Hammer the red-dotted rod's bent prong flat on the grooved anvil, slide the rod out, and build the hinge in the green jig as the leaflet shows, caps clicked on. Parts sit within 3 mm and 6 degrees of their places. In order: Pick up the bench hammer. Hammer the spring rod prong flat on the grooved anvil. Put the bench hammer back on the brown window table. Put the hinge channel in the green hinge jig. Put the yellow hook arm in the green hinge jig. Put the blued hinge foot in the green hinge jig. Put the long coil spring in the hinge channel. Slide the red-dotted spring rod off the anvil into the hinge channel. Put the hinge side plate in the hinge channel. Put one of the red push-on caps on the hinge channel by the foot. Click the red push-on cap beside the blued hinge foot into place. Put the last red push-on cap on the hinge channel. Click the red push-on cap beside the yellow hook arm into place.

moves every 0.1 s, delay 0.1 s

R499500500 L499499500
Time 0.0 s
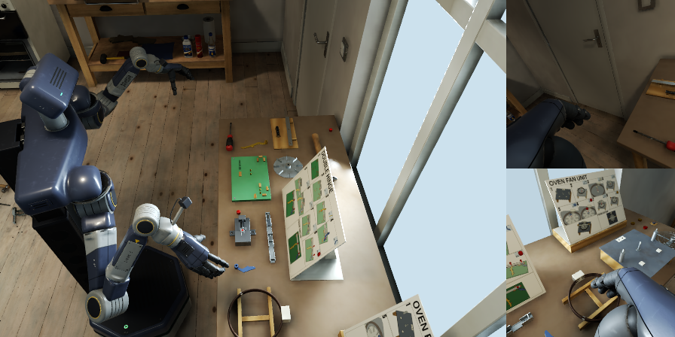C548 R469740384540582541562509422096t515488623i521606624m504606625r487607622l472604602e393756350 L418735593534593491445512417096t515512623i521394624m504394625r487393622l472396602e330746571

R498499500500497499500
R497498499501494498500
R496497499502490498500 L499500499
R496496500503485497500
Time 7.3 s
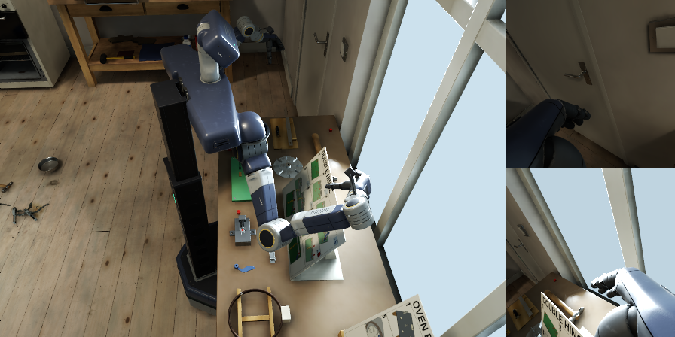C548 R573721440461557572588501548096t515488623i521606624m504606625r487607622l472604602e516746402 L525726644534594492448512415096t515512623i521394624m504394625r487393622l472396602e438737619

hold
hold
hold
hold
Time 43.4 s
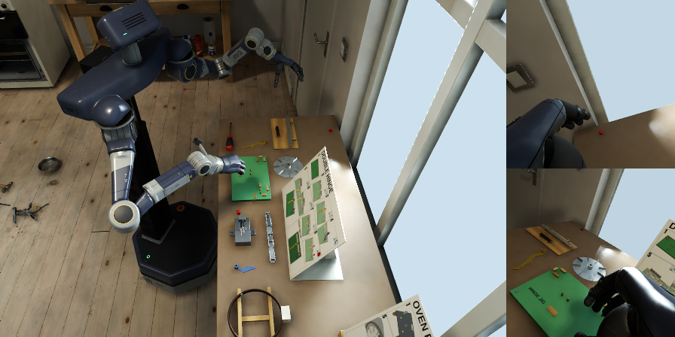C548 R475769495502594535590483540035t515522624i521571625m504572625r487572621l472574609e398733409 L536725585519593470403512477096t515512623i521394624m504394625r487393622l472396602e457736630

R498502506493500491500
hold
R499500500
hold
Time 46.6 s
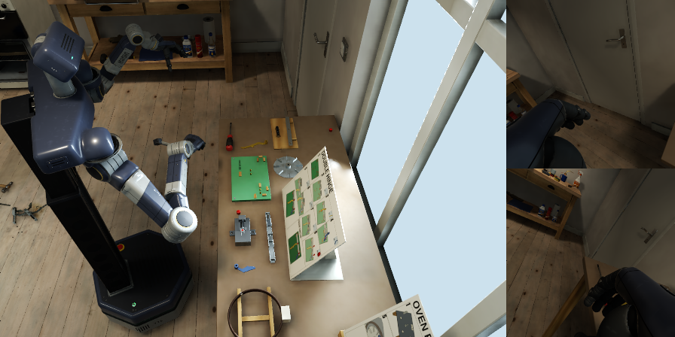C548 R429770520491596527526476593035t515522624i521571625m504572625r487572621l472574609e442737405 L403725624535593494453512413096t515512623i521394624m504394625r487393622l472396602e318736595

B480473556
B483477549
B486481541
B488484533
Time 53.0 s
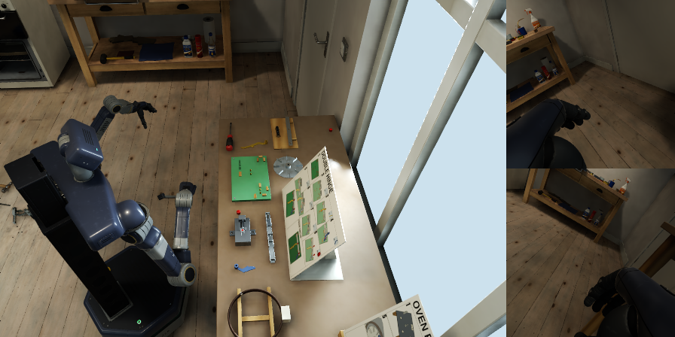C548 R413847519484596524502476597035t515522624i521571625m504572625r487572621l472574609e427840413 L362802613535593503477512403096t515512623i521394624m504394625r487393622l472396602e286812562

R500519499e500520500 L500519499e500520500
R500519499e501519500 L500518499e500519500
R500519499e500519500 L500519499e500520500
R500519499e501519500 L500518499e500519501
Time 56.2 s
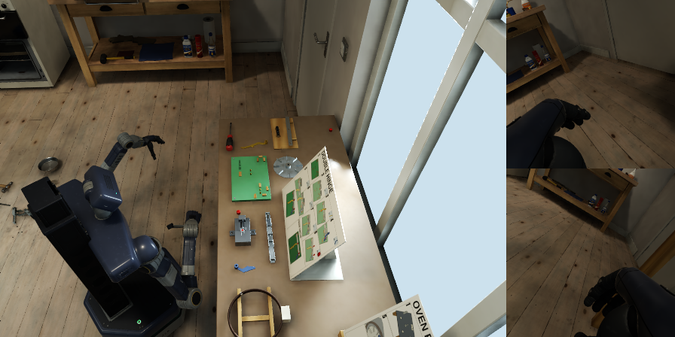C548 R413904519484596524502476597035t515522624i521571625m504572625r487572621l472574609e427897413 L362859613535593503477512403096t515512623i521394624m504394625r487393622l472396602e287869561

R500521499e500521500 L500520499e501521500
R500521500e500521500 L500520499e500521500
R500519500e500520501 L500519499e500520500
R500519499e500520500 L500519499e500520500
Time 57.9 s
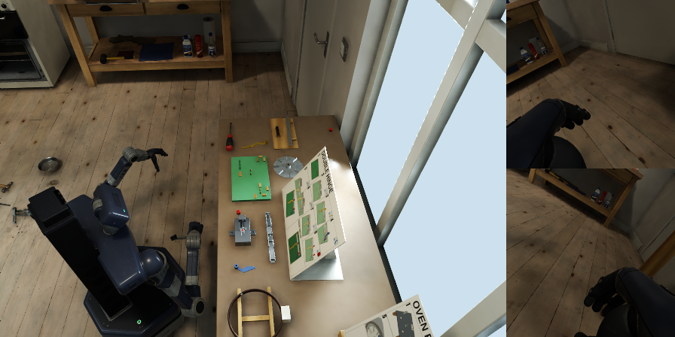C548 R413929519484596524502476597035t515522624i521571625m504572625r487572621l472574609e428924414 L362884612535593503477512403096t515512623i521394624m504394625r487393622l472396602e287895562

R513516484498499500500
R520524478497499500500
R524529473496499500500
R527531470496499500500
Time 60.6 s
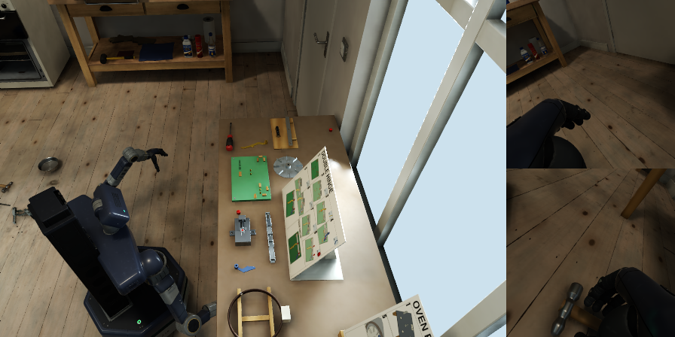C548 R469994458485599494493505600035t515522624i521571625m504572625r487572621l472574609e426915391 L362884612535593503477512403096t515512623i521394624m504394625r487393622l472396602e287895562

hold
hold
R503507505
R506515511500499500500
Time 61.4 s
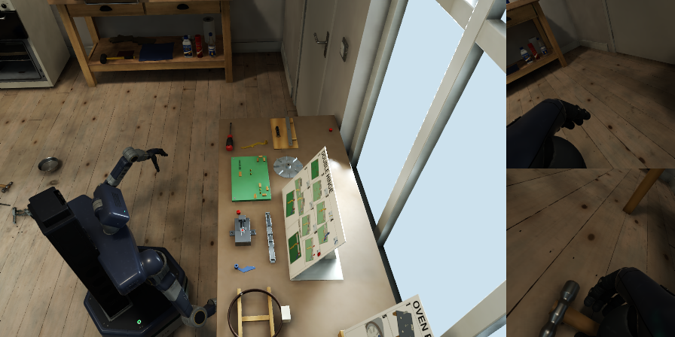C548 R472999464484599493492505600035t515522624i521571625m504572625r487572621l472574609e432917400 L362884612535593503477512403096t515512623i521394624m504394625r487393622l472396602e287895562

R501518502
R500515501e505501511
R501508500
R501502499
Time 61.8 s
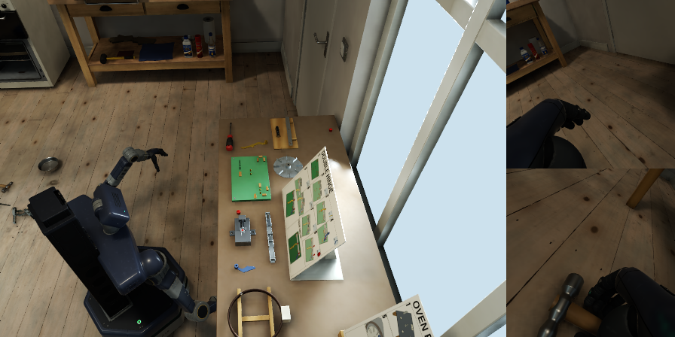C548 R473999465485599493492505600035t515522624i521571625m504572625r487572621l472574609e434918407 L362884612535593503477512403096t515512623i521394624m504394625r487393622l472396602e287895562

hold
hold
R500502500500499500500
R500505501
hold
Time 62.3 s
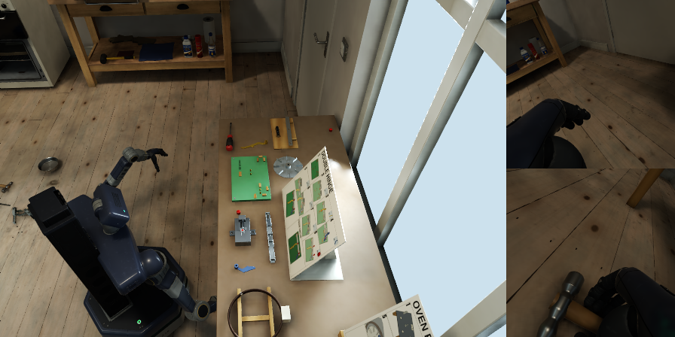C548 R473999465485599493491505599035t515522624i521571625m504572625r487572621l472574609e434918409 L362884612535593503477512403096t515512623i521394624m504394625r487393622l472396602e287895562

R500501500
hold
R500500500t500505500i500495500m500495500r500495500l500495500
hold
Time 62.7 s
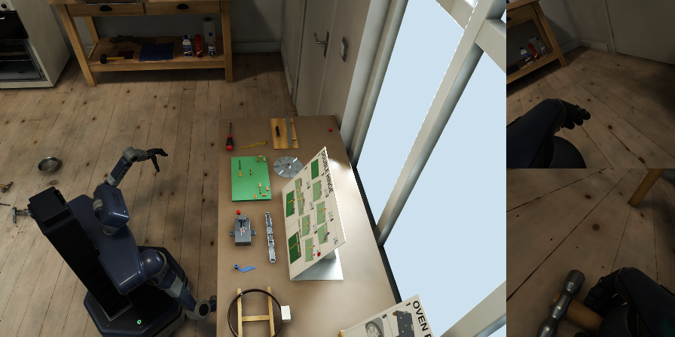C548 R473999465485599493491505599035t515522624i521571625m504572625r487572621l472574609e434918409 L362884612535593503477512403096t515512623i521394624m504394625r487393622l472396602e287895562

Rt500505500i500495500m500495500r500495500l500495500
Rt500504500m500495500r500495500l500495500
Rt500504500i500501500m500499500r500495500l500495500
Rt500504500i500501500r500498500l500495500
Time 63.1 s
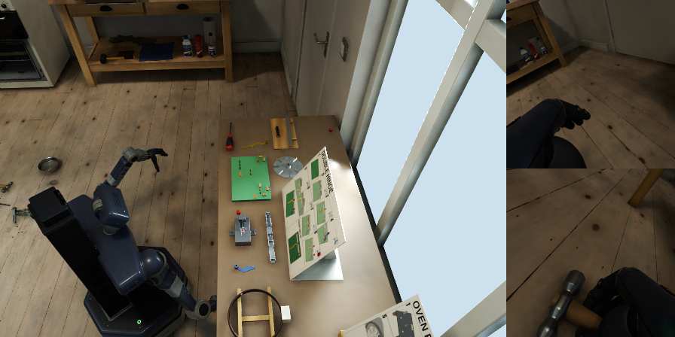C548 R473999466485599493491505599024t515528624i521567626m504566626r487566622l472567609e434918409 L362884612535593503477512403096t515512623i521394624m504394625r487393622l472396602e287895562

Rt500504500r500501500l500495500
Rt500509498i500493499m500495499r500498499l500497500
Rt502519493i500488497m500492497r500496499l500499500
Rt503527488i499484495m500489496r501495498l500499500
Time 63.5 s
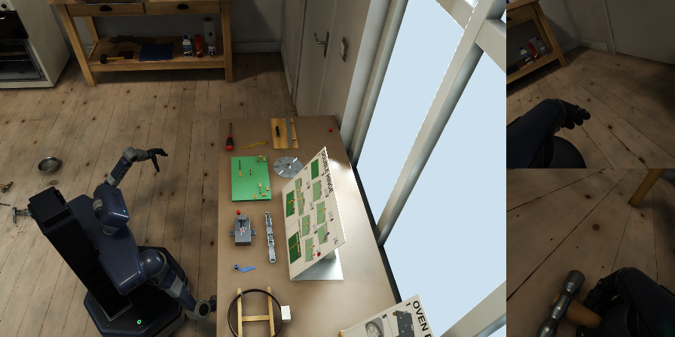C548 R473999465485599493491505599021t515531624i521566625m504566626r487566622l472562609e434918409 L362884612535593503477512403096t515512623i521394624m504394625r487393622l472396602e287895562

hold
Rt503527489i499484495l500498499
Rl500498499
Rr500497499
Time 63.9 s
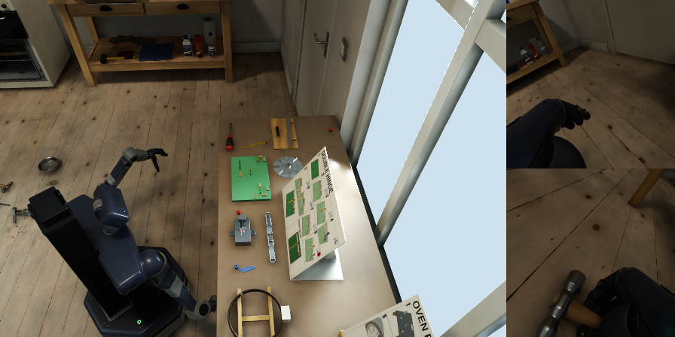C548 R473999465485599493491505599019t516532624i520565625m504565625r488565621l472561609e434918409 L362884612535593503477512403096t515512623i521394624m504394625r487393622l472396602e287895562

Ri500485495
R500495500
R500487500
R499476501500502500500
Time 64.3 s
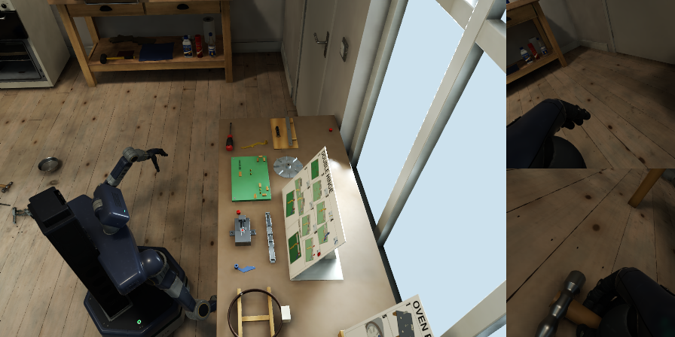C548 R473999465485599493491505599018t516532624i521566625m504565625r488564621l472560608e434918409 L362884612535593503477512403096t515512623i521394624m504394625r487393622l472396602e287895562

R497467502500504500500
R491467505500508500500e487497474
R485475510501513500500e481501476
R481481513501517500500e476504480
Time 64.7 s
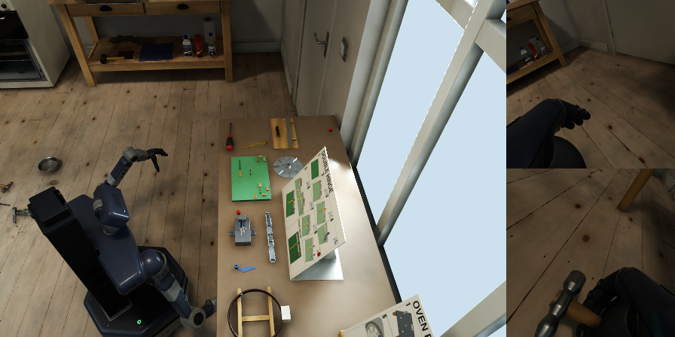C548 R470999467485599494500506600018t516532624i521566625m504565625r488564621l472560608e430917399 L362884612535593503477512403096t515512623i521394624m504394625r487393622l472396602e287895562

R479482513500519500500e475505484
R479482513500519500500e475505487
R479483514501519501500t501526490i499484495m500490497r500498500e475506491
R480482514501519501500e479503492
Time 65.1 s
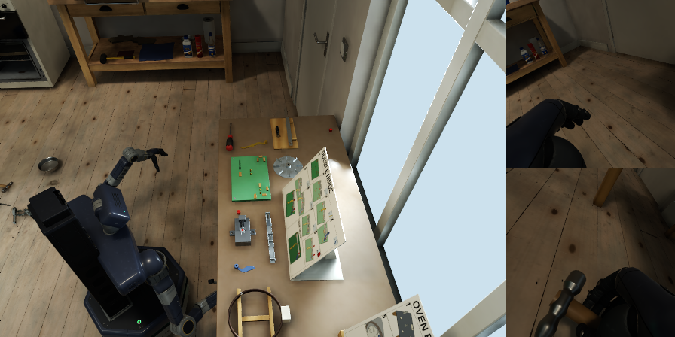C548 R461993472484599499528506596018t516532624i521566625m504565625r488564621l472560608e419919391 L362884612535593503477512403096t515512623i521394624m504394625r487393622l472396602e287895562

R480482513500518500500e485499491
R479482513500518500500e487499492
R479483513500519500500e485503496
R479483513501519500500e483506501
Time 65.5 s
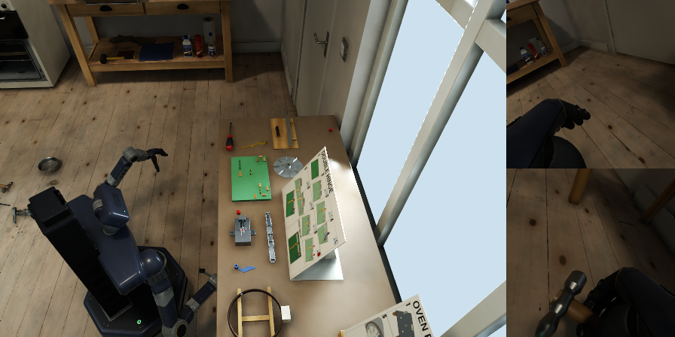C548 R452986478484599504554505584018t516533624i520566626m503565626r488564621l472560608e411919387 L362884612535593503477512403096t515512623i521394624m504394625r487393622l472396602e287895562

R480482513501519500500e489504501
R480482512500519500500t500525489i500483494m501489495r500497499e497502502
R480483512500518501500e500503505
R480483513500518501500e500505510
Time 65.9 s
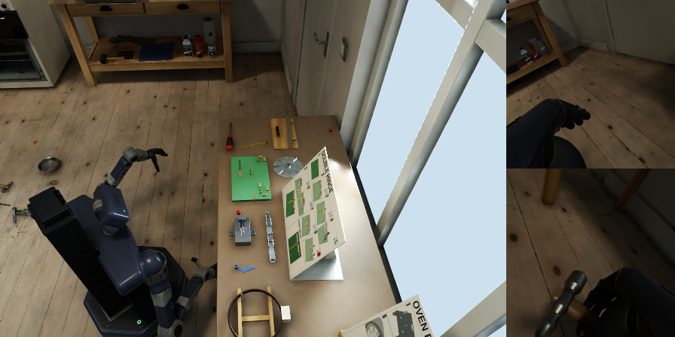C548 R442979484486599508575505566018t516533624i520566625m504565626r487564621l472560608e406921387 L362884612535593503477512403096t515512623i521394624m504394625r487393622l472396602e287895562

R479483513500519500500e502507513
R479483513500519500500e503509517
R480483512500518500500e501511521
R483485511500516500500e500511521
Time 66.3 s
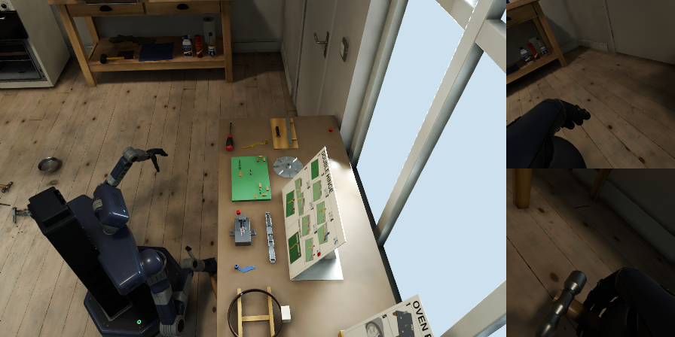C548 R433972490489599512591505542018t516532623i520566625m504565626r487564621l472560608e406924392 L362884612535593503477512403096t515512623i521394624m504394625r487393622l472396602e287895562

R486488509500513500500t499526490r500498500e502509519
R491491506500508500500e502505513
R496495502500503500500e501502506
Rr500497499
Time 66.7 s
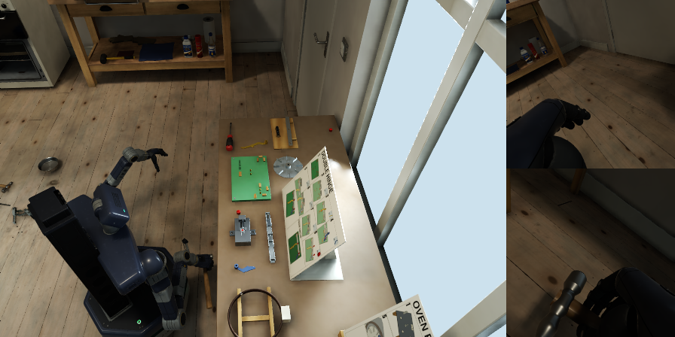C548 R428968493491599514596505526018t515532624i520566625m504565626r487564622l472560608e407928400 L362884612535593503477512403096t515512623i521394624m504394625r487393622l472396602e287895562

hold
hold
L500498500
R500496500 L500496500
R500492500e499494500 L500493499e500493500
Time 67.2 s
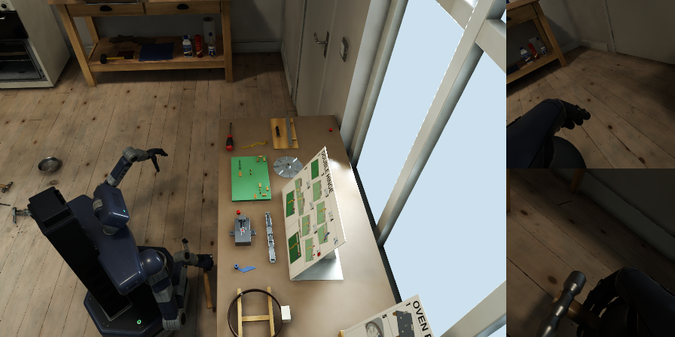C548 R428968493491599514596505526018t515532624i520566625m504565626r487564622l472560608e407928400 L362884613535593503477512403096t515512623i521394624m504394625r487393622l472396602e287895562

R500488500e500488500 L500490499e499490499
R500486499e500485500 L499487499e500487499
R500484499e500484500 L500484499e500485500
R500480500e500482500 L500480499e500481500
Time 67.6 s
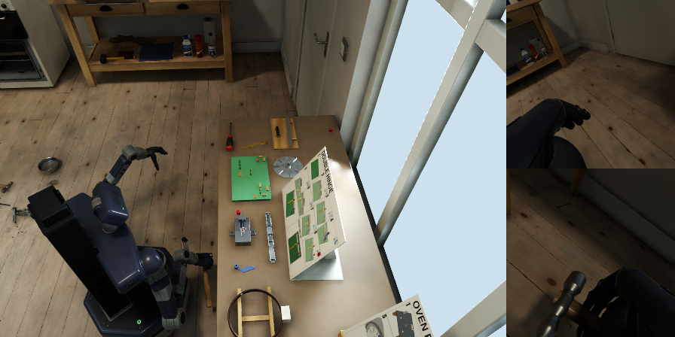C548 R428964493491599513596505526018t515532624i520566625m504565626r487564622l472560608e407924400 L362880613535593503477512403096t515512623i521394624m504394625r487393622l472396602e287891562

R500477500e500480501 L500478499e500479501
R500474500e499480501 L499475499e501478502
R500473499e499480501 L500474499e501477503
R500476499e500480500 L500477499e500478501
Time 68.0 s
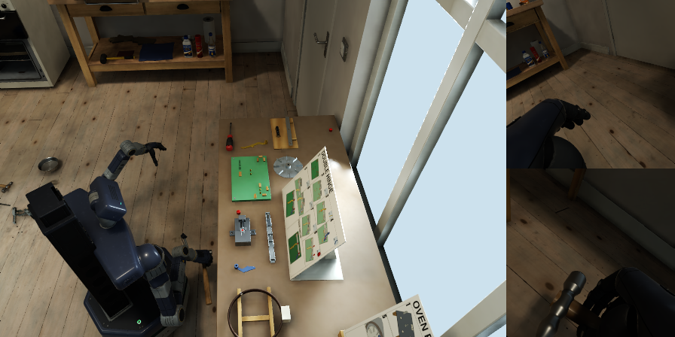C548 R428954493491599513596505526018t515532624i520566625m504565626r487564622l472560608e407915401 L362870612535593503477512403096t515512623i521394624m504394625r487393622l472396602e287882563

R500478500e500480500 L500479500e500480500
R500479500e500480501 L500479500e500480500
R500478500e500480500 L500479499e500480500
R500478499e500480500 L499479499e500480500
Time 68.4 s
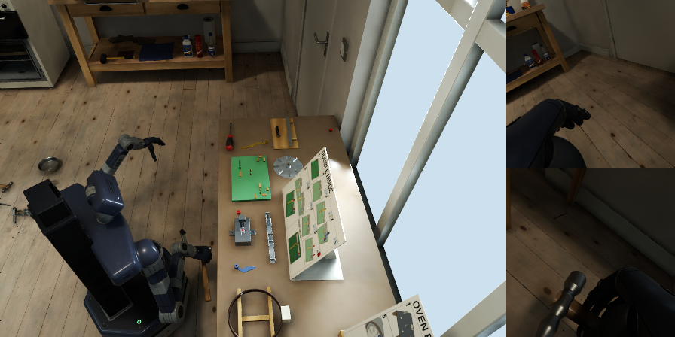C548 R428945493491599513596505526018t515532624i520565625m504565626r487564622l472560608e407906401 L362861613535593503477512403096t515512623i521394624m504394625r487393622l472396602e287872563

R500478499e499480500 L499478499e500480500
R500479499e500480500 L500479499e500480500
R500478500e500480501 L500479499e501480500
R500478500e500480501 L500480499e500481500
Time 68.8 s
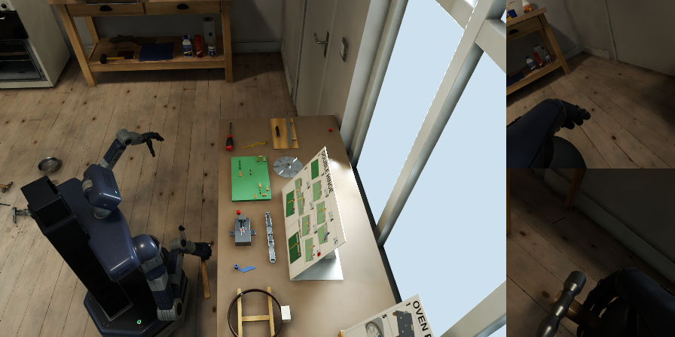C548 R428936493491599514596505526018t515532624i520565625m504565626r487564622l472560608e407897401 L362852613535593503477512403096t515512623i521394624m504394625r487393622l472396602e287863563

R500479500e500480500 L500480499e500481500
R500478499e500480500 L499478499e500480500
R500478499e499480500 L499478499e500480500
R499478499e499480500 L500479499e500480500
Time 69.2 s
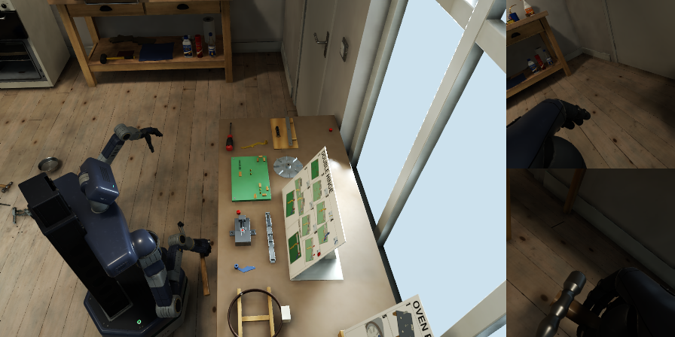C548 R428927493491599513596505526018t515532624i520565625m504565626r487564622l472560608e407888401 L362843613535593503477512403096t515512623i521394624m504394625r487393622l472396602e287854563

R499479500e500480500 L500480499e500480500
R500477500e500480501 L500478499e500479501
R501477499e500480501 L500478499e501480500
R500478499e500480500 L500479499e501480500
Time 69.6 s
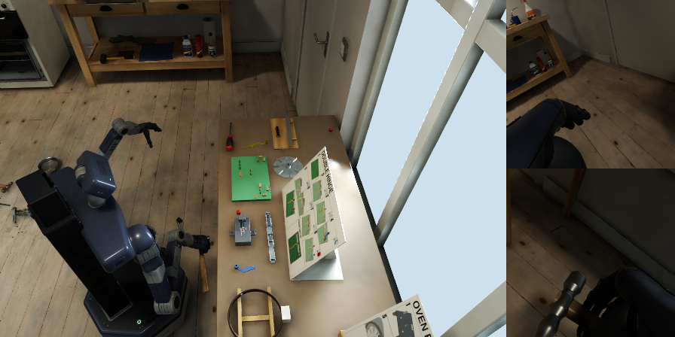C548 R428918493491599513596505526018t515532624i520565625m504565626r487564622l472560608e407879401 L362834612535593503477512403096t515512623i521394624m504394625r487393622l472396602e287845563

R500480499t499526490e500480500 L500480499e500481500
R500480500e500480500 L499480499e500481500
R500478499e499480501 L499479499e500480500
R500477499e499480501 L500479499e500479500
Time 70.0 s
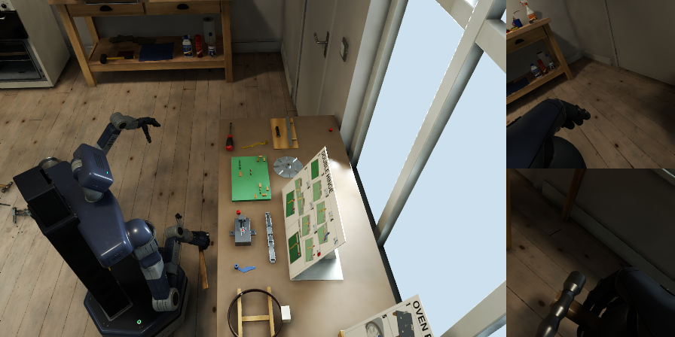C548 R428909493491599513596505526018t515532624i520565625m504565626r487564622l472560608e407870401 L362825612535593503477512403096t515512623i521394624m504394625r487393622l472396602e287836563

R500477500e500480501 L500478499e500479501
R500478500e500480501 L500479499e500480500
R499478499e500480500 L500479499e500480500
R499480499e500480500 L499480499e500481500
